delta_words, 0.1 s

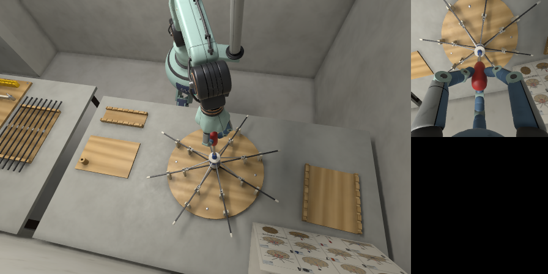R -8 629 343, 0 100 0, 56 0 -83, 21, tips 0 -18 146, 16 9 145, -16 10 146. Base. Camera 929, -5 88 47, 100 5 0

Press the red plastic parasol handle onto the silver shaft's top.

R down 17 close 15t500525486i472482479m529481478 B500500500
